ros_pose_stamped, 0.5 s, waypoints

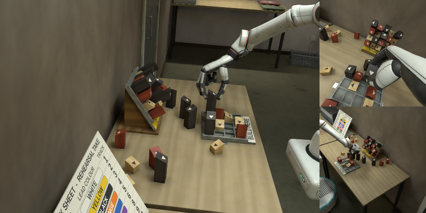R 487 -332 163, 0 27 -96, 100 -8 -2, 34, tips 21 36 176, 35 90 178, 8 91 177, -15 61 79, -31 60 72. Base. Camera 698 1163 814, 1 -90 -44, -100 -4 6
pose: {position: {x: 0.4867, y: -0.3323, z: 0.1630}, orientation: {x: -0.728, y: -0.672, z: -0.093, w: 0.101}}
gripper: {position: 0.0336}
thumb: {thumb_x: 0.0208, thumb_y: 0.0358, thumb_z: 0.1763}
index: {index_x: 0.0345, index_y: 0.0901, index_z: 0.1782}
middle: {middle_x: 0.0083, middle_y: 0.0913, middle_z: 0.1773}
ring: {ring_x: -0.0147, ring_y: 0.0610, ring_z: 0.0791}
little: {little_x: -0.0312, little_y: 0.0596, little_z: 0.0719}
base: {forward: 0.0000, left: 0.0000, turn_left: 0.000}

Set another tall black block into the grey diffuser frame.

pose: {position: {x: 0.4876, y: -0.3326, z: 0.1104}, orientation: {x: -0.729, y: -0.671, z: -0.091, w: 0.103}}
gripper: {position: 0.0189}
thumb: {thumb_x: 0.0269, thumb_y: 0.0738, thumb_z: 0.1643}
index: {index_x: 0.0312, index_y: 0.0695, index_z: 0.1712}
middle: {middle_x: 0.0076, middle_y: 0.0754, middle_z: 0.1710}
ring: {ring_x: -0.0151, ring_y: 0.0615, ring_z: 0.0787}
little: {little_x: -0.0302, little_y: 0.0587, little_z: 0.0722}
base: {forward: 0.0002, left: 0.0002, turn_left: 0.000}
